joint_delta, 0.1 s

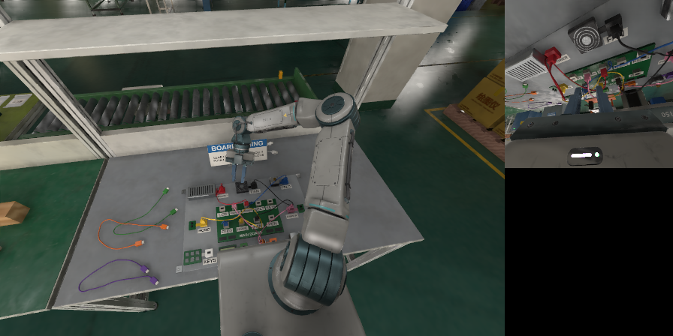R joints 31 68 61 99 147 -73 61, 460 124 128, -56 20 -81, -34 -94 0, 27. Torso joints 598. Base. Camera -3 139 802, 60 -10 -79, -16 -99 0

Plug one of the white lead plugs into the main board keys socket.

R538504503476501511533500 B500500500
